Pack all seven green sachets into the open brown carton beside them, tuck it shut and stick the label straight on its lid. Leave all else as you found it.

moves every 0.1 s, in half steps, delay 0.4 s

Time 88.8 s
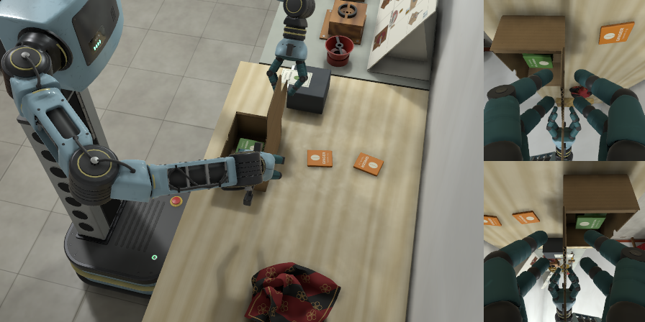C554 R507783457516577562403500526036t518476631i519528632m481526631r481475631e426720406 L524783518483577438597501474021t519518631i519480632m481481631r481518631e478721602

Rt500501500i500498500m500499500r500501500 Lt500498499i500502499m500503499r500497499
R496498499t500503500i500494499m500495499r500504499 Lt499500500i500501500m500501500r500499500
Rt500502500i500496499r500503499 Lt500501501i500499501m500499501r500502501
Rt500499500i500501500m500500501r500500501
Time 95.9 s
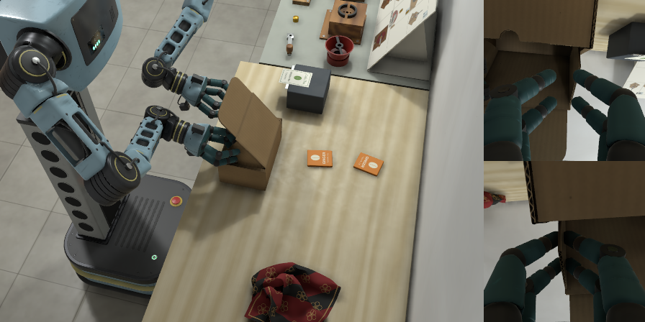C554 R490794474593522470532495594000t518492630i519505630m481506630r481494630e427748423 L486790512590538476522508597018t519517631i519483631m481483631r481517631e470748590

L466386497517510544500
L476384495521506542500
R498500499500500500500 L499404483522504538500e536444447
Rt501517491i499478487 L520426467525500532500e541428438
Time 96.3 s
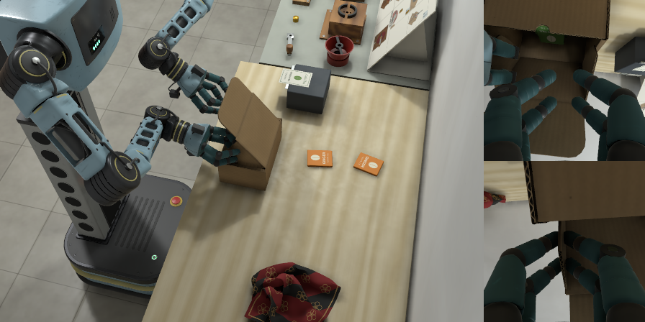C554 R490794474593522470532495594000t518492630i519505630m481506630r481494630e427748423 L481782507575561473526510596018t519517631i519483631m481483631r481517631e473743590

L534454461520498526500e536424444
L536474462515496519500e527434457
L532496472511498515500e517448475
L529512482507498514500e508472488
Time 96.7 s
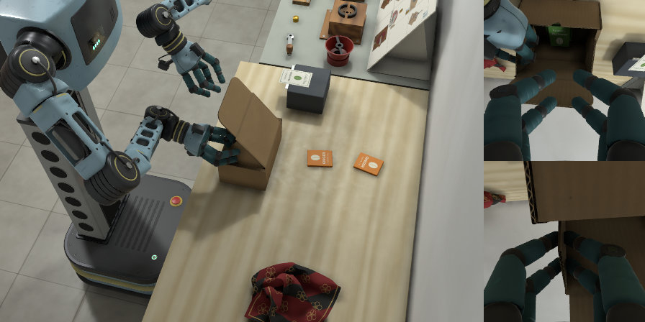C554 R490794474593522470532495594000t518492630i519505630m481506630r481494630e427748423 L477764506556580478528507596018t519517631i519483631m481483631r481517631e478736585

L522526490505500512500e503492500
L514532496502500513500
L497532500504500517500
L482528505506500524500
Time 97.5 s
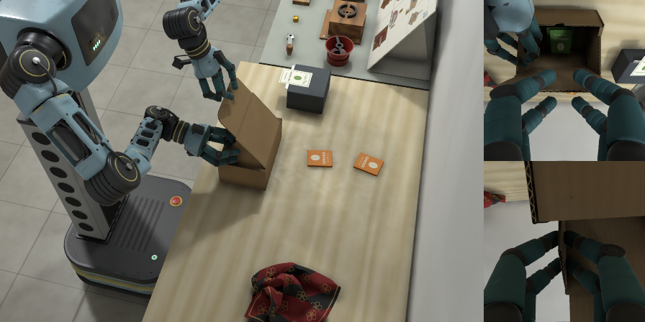C554 R490794473593522470532495595000t519492630i519505630m481506630r481494630e427748423 L485764499538592490526500597018t519517631i519483631m481483631r481517631e483725577

L486532504508500531500
L490526502507500525500
R499498502 L495518503504500517500r500501500
hold
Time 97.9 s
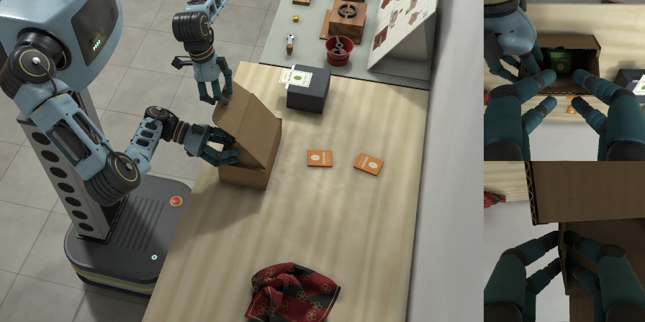C554 R490795473593522470532495595000t519492630i519505630m481506630r481494630e427748423 L481769500522597494526500597018t519517631i519483631m481483631r481517631e482727577

hold
hold
L499502502r500501501
hold
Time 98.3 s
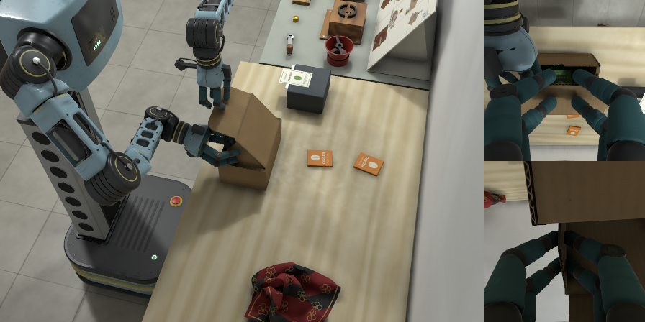C554 R490795473593522470532495595000t519492630i519505630m481506630r481494630e427748423 L479773500507600498526500597018t519517631i519483631m481483631r481517631e481730576

L503502503
L509504505
L512504505
Lr500502501
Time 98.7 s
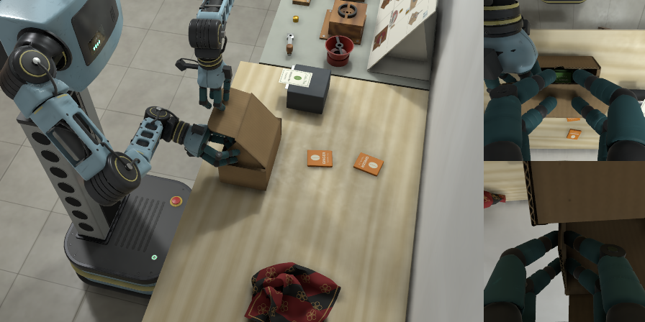C554 R490795473593522470532495595000t519492630i519505630m481506630r481494630e427748423 L479773500505600498526500597018t519517631i519483631m481483631r481517631e481730576

hold
Lr500503501
hold
L500502503
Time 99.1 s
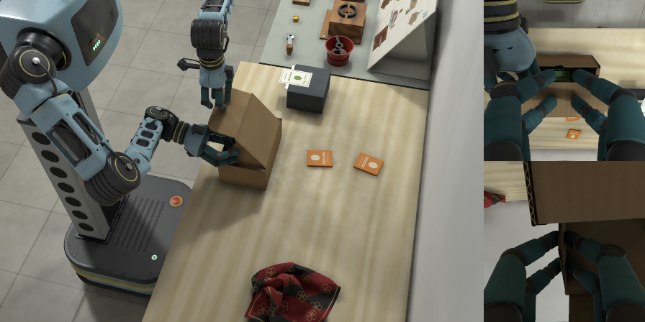C554 R490795473593522470532495595000t519492630i519505630m481506630r481494630e427748423 L480774500505600498526500597018t519517631i519483631m481483631r481516631e481730577

Rt500513494i500483491m500479488r500520489
Rt500504498i500494497m500493497r500507497 Lr500504501
Rt500499500i500501500m500501500r500499500
Rt500497500i500503500m500503500r500497500 Lm500499501
Rt500495500i500505500m500505500r500495500 Lr500504501
Rt500490500i500513500m500511500r500489500
Rt500490500i500511500
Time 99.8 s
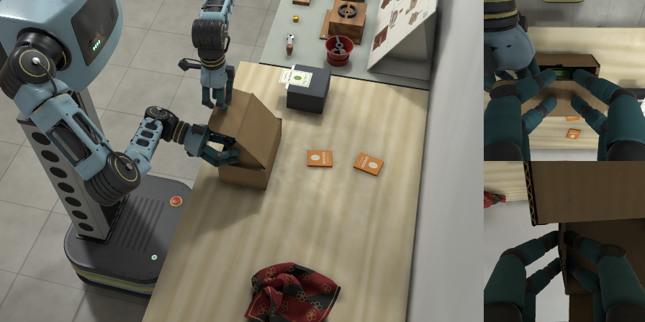C554 R490795473593522470532495595000t519491630i519505630m481507630r481493630e427748423 L481774501505600498526500597018t519517631i519483631m481483631r481516631e481730577

Rt500495500m500507500
Ri500504500
Rt500502500 Lr500501500
R496498502
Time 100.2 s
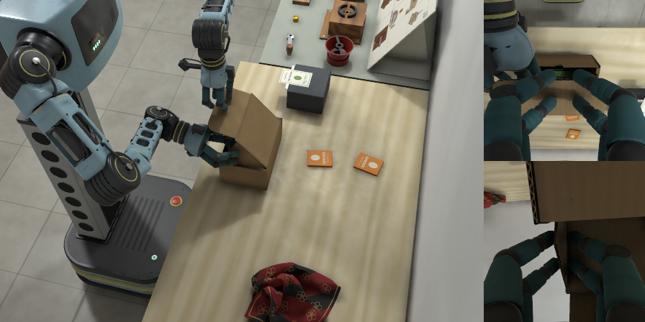C554 R490795473593522470532495594013t519483630i519513631m481514631r481486631e427748423 L481774501505600498526500597018t519517631i519483631m481483631r481518631e481730577

R474494509e502500501
R449488516e497504503
R426482523500500503500e486514501 Lt499501501r500500501
R417480523499500507500e469524496 Lm500500499r500499501
R423484500501500517500e460512476 Lr500499500
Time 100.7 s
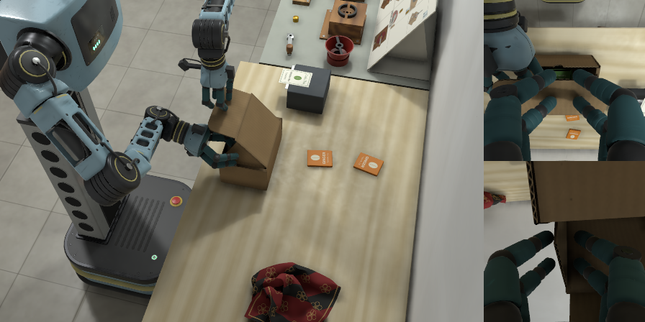C554 R490795473593523470532495594021t519481630i519519631m481519631r481481631e427748423 L481774501505600498526500597018t519517631i519483631m481483631r481519631e481730577

R438488470500500527500 Li500499501r500499500
R470494428501498538500 Lr500499499
R499496395502498544500
R531492379505498546500 Lr500499499
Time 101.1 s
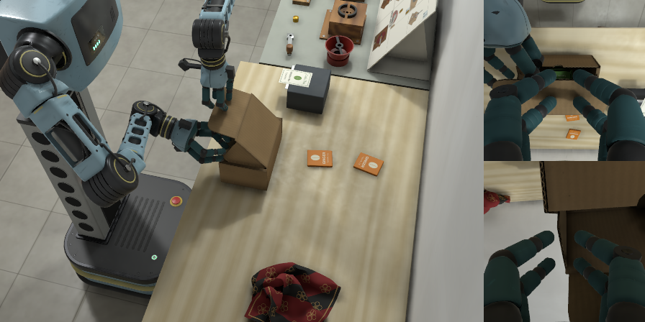C554 R482793476592524470532495595021t519481630i519519631m481519631r481481631e425750423 L481774501505600498526500597018t519517631i519483631m481483632r481519632e481730577

R557484380505500546500e456394417 Lm500500501r500499500
R581474401507500546500e482402445 Lt500500499i500501500r500499500
R600466425507500546500
R613460458510500546500 Li500501499
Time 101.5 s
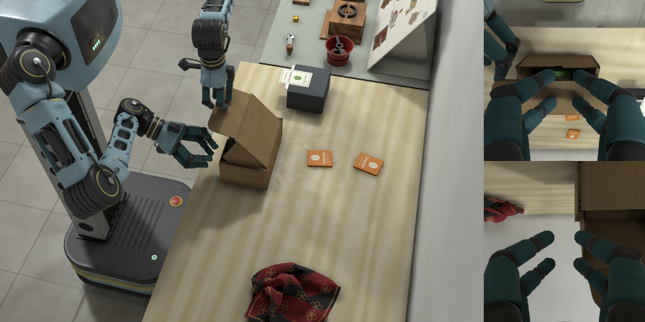C554 R473792470587539471532500595021t519481630i519519631m481519631r481481631e417745412 L481774501505600498526500597018t518517632i519482632m481483631r481518631e481730577

R621458489513500546500
R622462524515502547500 Lt501500500
R620466554516502549500
R611476583516500549500 Lr500501500
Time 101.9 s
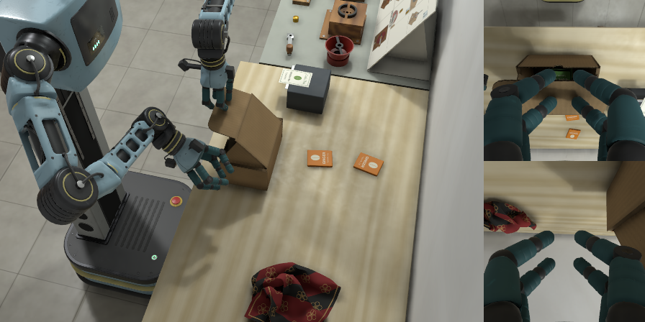C554 R485790450572564473530506595021t519481630i519519631m481519631r481481631e412729401 L481774501505600499526500597018t518517631i519483632m481483631r481517631e481730577

R601486604517500547500 Lm500499500
R583500618517500547500 Li500499500
R565514626519500546500
R545528622520500544500
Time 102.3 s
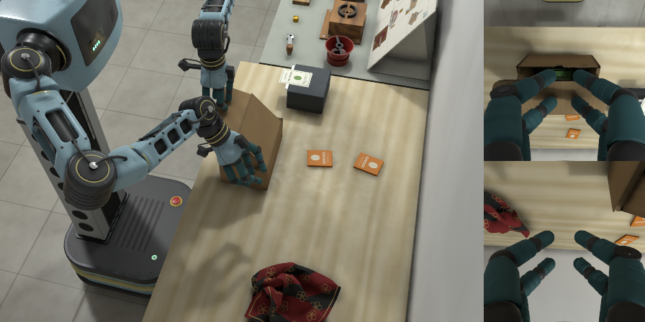C554 R502785449555580476530508595021t519481630i519519631m481519631r481481631e426723407 L481774500505600498526500597018t519517631i519483631m481483631r481517631e481730577

R527538612520498544500
R509542590520498541500 Lt499500500
R493544568518498537500 Lt499500500
R482540542513500527500 Lt499500501i500501501
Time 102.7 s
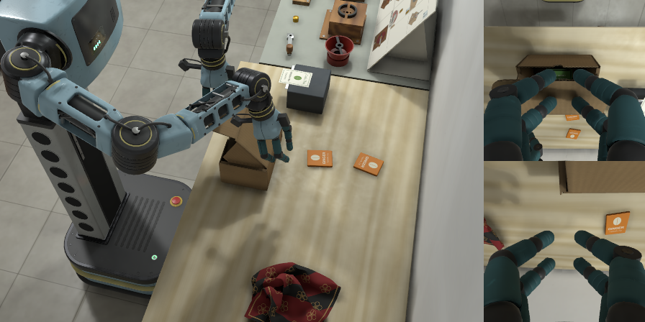C554 R520784468527595486528506596021t519481630i519519631m481519631r481481631e445722428 L481774501505600498526500597018t519517631i519483631m481483631r481517631e481730577

R476534524508500518500
R473530513
R472528508 L498502499501500498500
R478520504 L497506500498500490500m500501500
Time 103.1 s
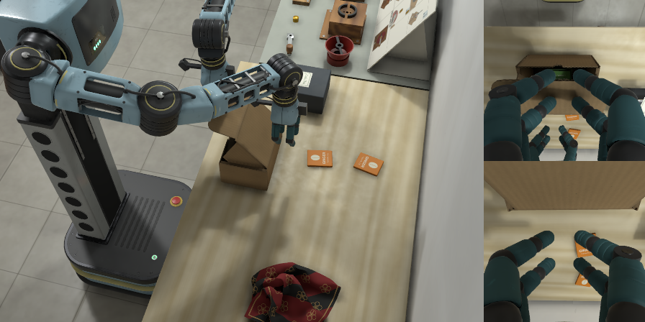C554 R523790484503600498526502597021t519481630i519519631m481519631r481481631e453724453 L481774501505600498526500597019t519517631i519482631m481482631r481517631e481730577

L494512500496500480500i500500499
L493520502492500469500
Rt500501500i500497499m500497499r500503499 L493524502489500461500
R492504501498500499500t500504499i500492498m500492498r500508498 L493528502488500455500
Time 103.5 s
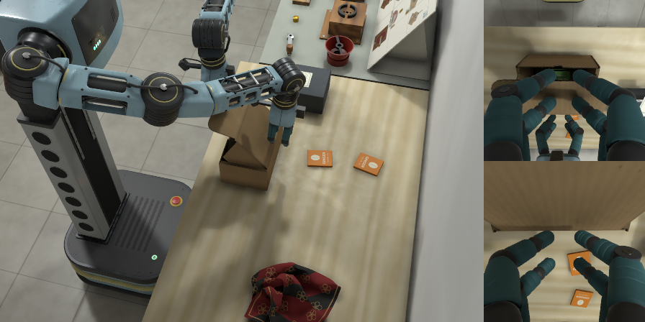C554 R520796488495600501526500597021t519481630i519519631m481519631r481481631e452727458 L481774501505600498526500597018t518517632i519483632m481482631r481517631e481730577

Rt500507498i500487496m500487496r500513496 L493530502487500454500
Rt500507498 L494532500488500453500
Rt500504499i500492498m500495498r500505498 L497534500488500453500
R493504499500500497500t500500501i500499500m500502501r500498501 L498534499487500451500t500500499
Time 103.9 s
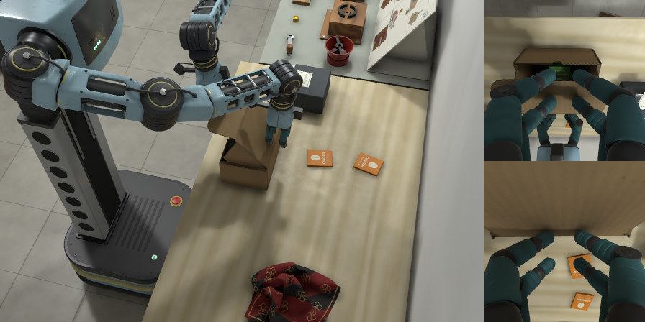C554 R519797488495600501526500597021t519481630i519519631m481519631r481481631e452727457 L480776501516599496526500597018t518517632i519483631m481483631r481517631e481731579

R494502500t501497501i500504502m500506502r500495502 L498534499485502453500m500500501
R494502500500500497500i500506502m500506502r500494502 L501534498487500454500
R494504500500500497500t501496502i500507503m500506502r500495502 L501534498488500455500m500499501
Rt500496502r500495502e501496493 L503532500489500461500r500499500e493516483
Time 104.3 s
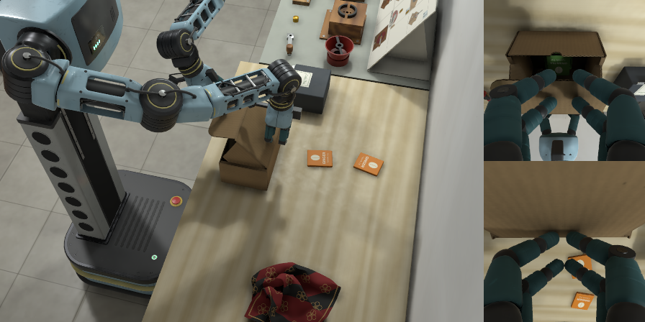C554 R518797488496600501526500597005t518487628i519509628m481508627r481492627e452728456 L480781501544589489526499597018t519517632i519483631m481483631r481517631e480733579

Rt500495502i500507502m500504501 L501526498491502468500
R494504500498500499500i500507502r500497501 L503516500i500500501
L501508498498500490500t500500501
Lm500498501
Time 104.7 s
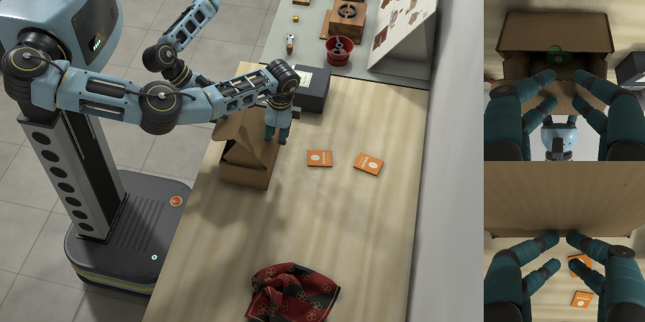C554 R518797488498600501526500597007t518487629i519510628m481513629r481487629e452728454 L481786501566573483526500597018t519517631i519483631m481484631r481517631e478737578

Rr500499500
Rm500501500r500499500
hold
L501502498501500498500t499500500
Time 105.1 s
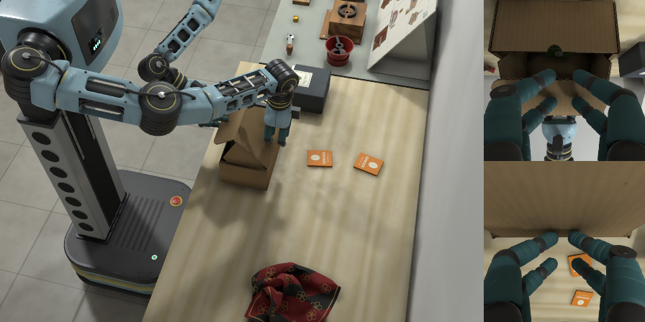C554 R518797488499600500526500597010t518486629i519512628m481517630r481483631e452727453 L481789501575562479526500596018t519517631i519483631m481484631r481517631e478739576

Ri500506502 L504508498500500494500i500499499
R494502500500500497500 L507514498499500492500m500497500
L510520498496500489500t500500499
R493502499500500494500 L511524496498500490500m500497501
R492502501498500493500 L512524495498500496500m500497501r500501500
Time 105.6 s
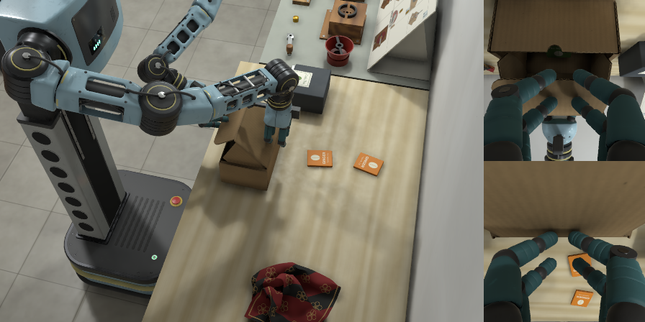C554 R518797488499600500526500597010t518485629i519512628m481518630r481482631e452727453 L481790501576561479526500597018t519517632i519483632m481484631r481517631e477739576

R490502499496500489500i500505502 L512524495503500508500
R489502501495500485500m500501501 L511522496507500522500i500501500
R489502501494500479500 L507520498509500532500
R485504502493500475500 L500520500509500535500
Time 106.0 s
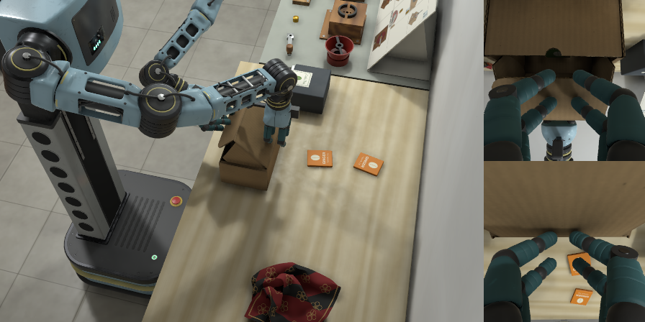C554 R518797488501600500526500597012t518485630i519513629m481518630r481482631e452727452 L483793500580557479526500597018t518517631i519482631m481483631r481516631e477740575

R483504504492500472500 L493522502508500531500
R483504504492500472500 L486522504506500527500
R483506504494500476500 L483520504
R485508502496500480500 L482520505502500510500
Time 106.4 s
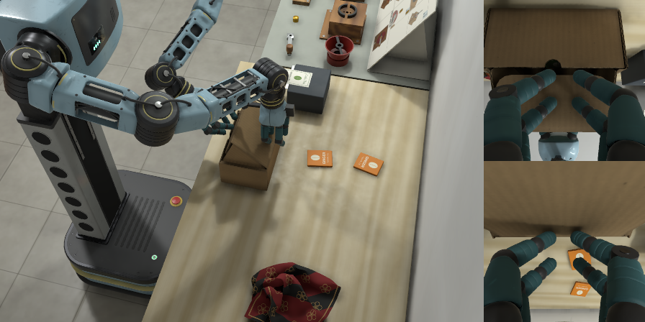C554 R517796488510599497526500597015t518483630i519515629m481519631r481482631e451728446 L484797500573566481526500597018t518517631i519483631m481483631r481517631e477740576

R486510504498500487500 L479516506m500498501e497502497
R487512502498500493500 L479504506
L473494506m500500501
R493506499 L471486506m500501499
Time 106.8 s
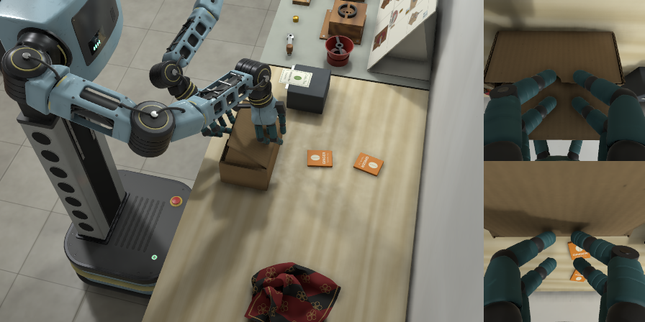C554 R516796489526596493526500597015t518483630i519515629m481519631r481482631e449728440 L482800501563576483526500597018t518517631i519483631m481482631r481517631e477740578

R492500501500500503500 L465480509m500502499
R489492501 L458474511
R479480503500500503500 L455472512
R464470508500500503500 L458474511
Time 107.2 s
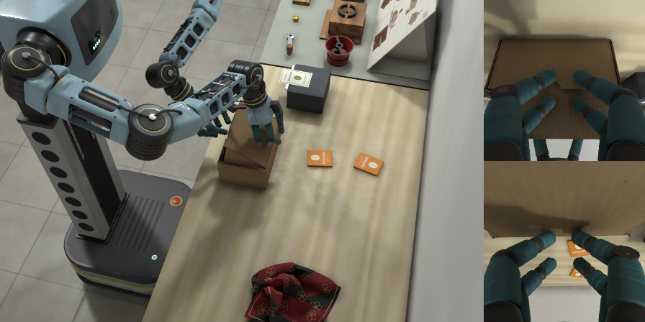C554 R515796489530595492526500597016t518483630i519516630m481519631r481482631e448728438 L479801502562576483526500597018t518517631i519483631m481481632r481517631e476741577

R450472512502500504500t500499501i500502501r500499501 L467480508
R444486515
R448504513500500503500r500499500
R460520510
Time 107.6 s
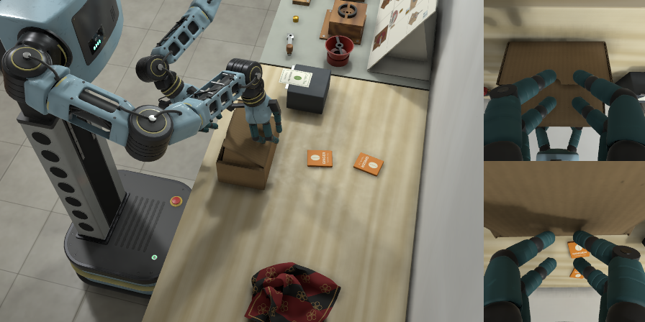C554 R513795489528596493526500597019t518482631i519517631m481519631r481482631e447728437 L472797503562576483526500597018t518517631i519483631m481483631r481517631e476741577

R471532506t501499500
R482538503i500501500
R487536502
R493532502
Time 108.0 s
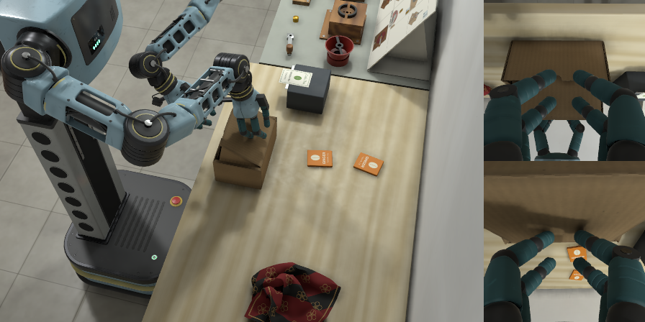C554 R504793492527596493526499597020t518482631i519519631m481519631r481481631e446727434 L469795504562576483526500597018t518517631i519483631m481483631r481517631e475742577

R494524500
hold
hold
Rt501498500i500501500
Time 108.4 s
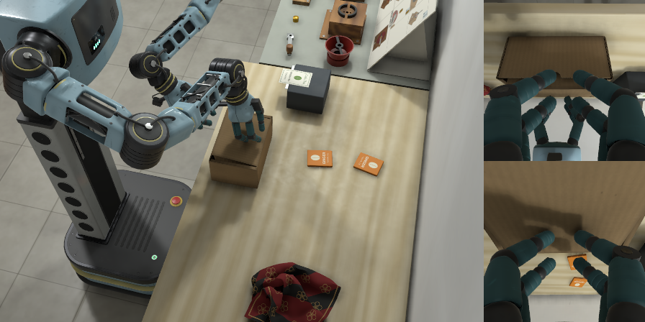C554 R502798492527596493526500597021t518482631i519519631m481519631r481481631e445730434 L469795504562577483526500597018t518517631i519483631m481483631r481517631e475742577

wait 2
R497484497 Lt500503500i500497500m500497500r500503500
R499462492 L500500503
R506448468500500500500t500500501e500470473 L507498517490492499500
R510446443500498503500t499501500 L515496534480482499500m500499500
R514448420 L526494555467470498500
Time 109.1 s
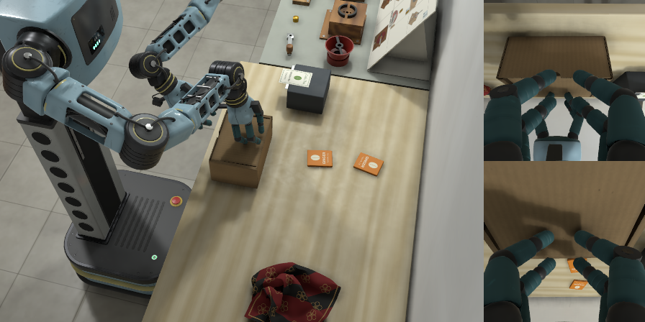C554 R501800492527596493526500597021t519481630i519519631m481519631r481481631e445731434 L469795504562576483526500597018t518517631i519483631m481483631r481517631e475742577

R516448408500498506500 L537494570457462500500e487488600
R515452412 L545494582452458500500e478482616
R512462428500498503500 L551494587449456501500e469476624
R507476456 L556498591448454499500e456474626
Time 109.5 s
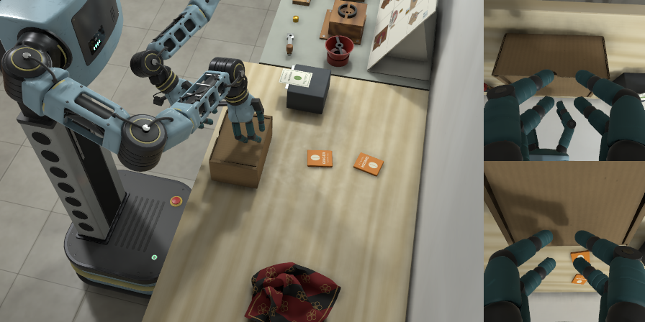C554 R502793488526596493526500597023t519480631i519519631m481519631r481481631e444727430 L470795506563576482522504597023t518520631i519481631m481480631r481520631e475742580

R503488479 L560502595446454501500e446466623
L565508599445454500500e440460617
L569514603445454500500e436456606
L572522603446456501500
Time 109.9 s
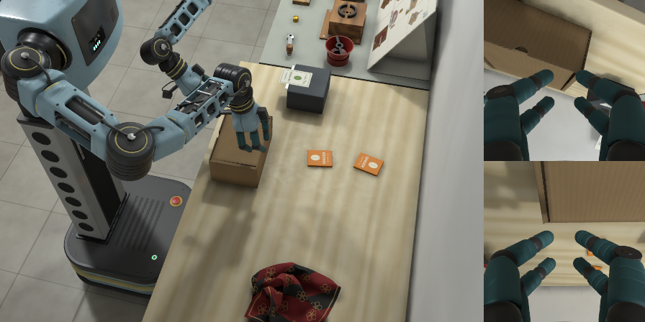C554 R505785474524597494524500597022t518481631i519519631m481519631r481481631e440723421 L478794518567571478500529596023t518520631i519480631m481480631r481520631e472740598

L575528603446458501500
L576536598446458501500
L577544594446458501500
L579544580446460501500
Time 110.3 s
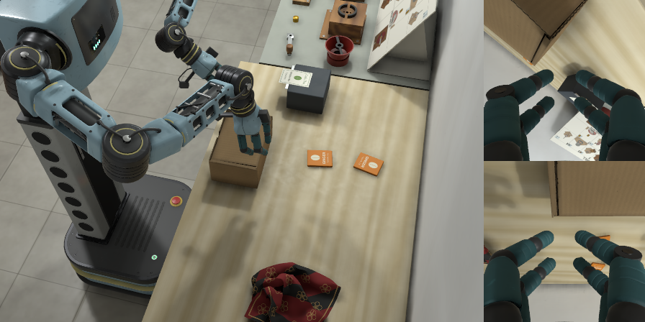C554 R505784471524597494524500597022t518481631i519519631m481519631r481481631e439722420 L489795534573564476476557579024t518520631i519480631m481480631r481520631e463734618

L575542563449464501500
L565530538456470502500
L551520518465476501500
L530508505479484500500
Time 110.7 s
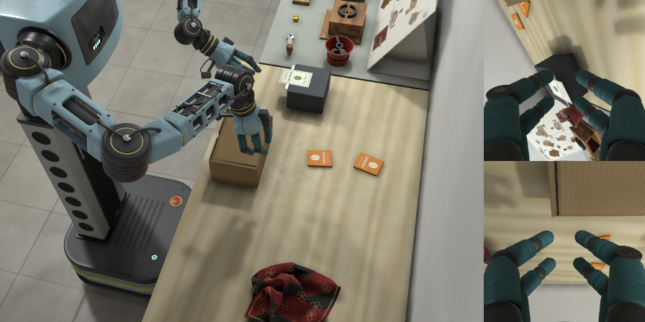C554 R505784471524597494524500597022t518481631i519519631m481519631r481481631e440722420 L502801550578557475459577549023t518520631i519480631m481480631r481520631e454729628

hold
hold
hold
hold
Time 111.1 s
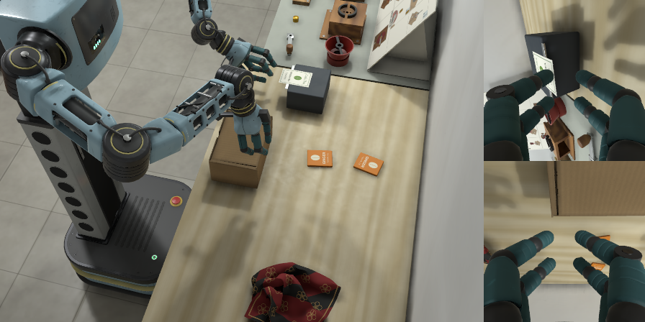C554 R506784471524597494524500597022t518481631i519519631m481519631r481481631e440722420 L514807559582551476452586519023t518520631i519480631m481480631r481520631e452730629

hold
hold
R497500497 L498498496
hold
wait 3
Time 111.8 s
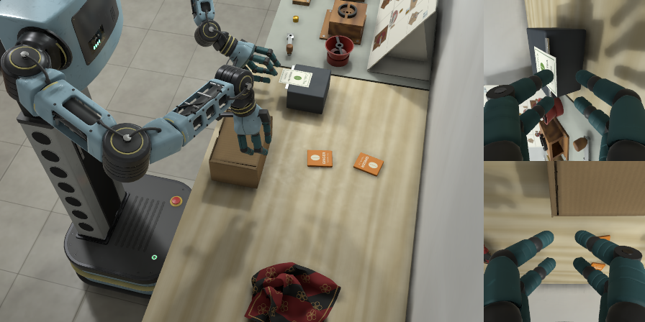C554 R506784471524597494524500597022t518481631i519519631m481519631r481481631e440722420 L516807559583550477452586514023t518520631i519480631m481480631r481520631e453731628

L510500495498500499500t500499500i500503499m500504499r500497499e512498492
L521500492t500494498i500510497m500511497r500490497
L529500488t500498500i500504499m500505499r500496499
L532498488t500493498i500510497m500510497r500490497
L530498489t500503502i500495502m500494502r500505502
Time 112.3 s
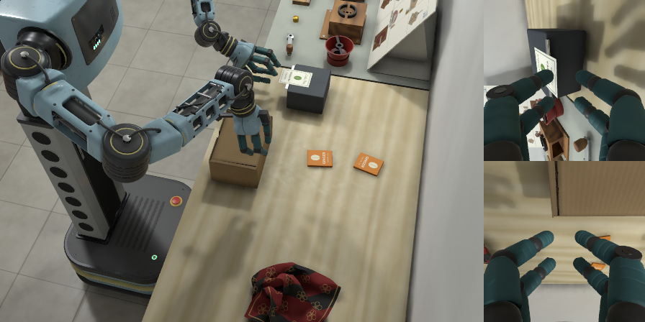C554 R505784471524597494524500597022t518481631i519519631m481519631r481481631e439722420 L516807558583550477452587514023t518520631i519480631m481480631r481520631e453731628

L529496491t500503501m500494502r500505502
L519498493
hold
L501498498
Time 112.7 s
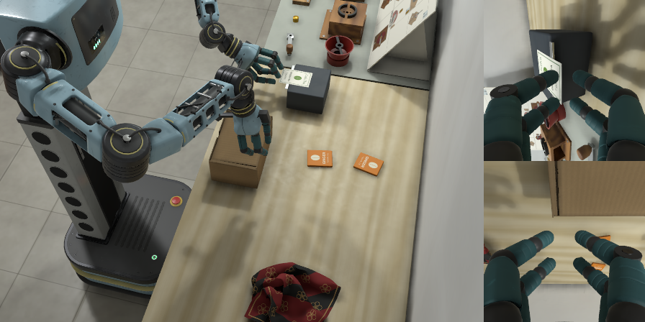C554 R505784471524597494524500597022t518481631i519519631m481519631r481481631e439722420 L519807557584550476452587513014t518517630i519486629m481487629r481514629e455731626

hold
hold
Lt500495500i500505500m500505500r500495500
hold
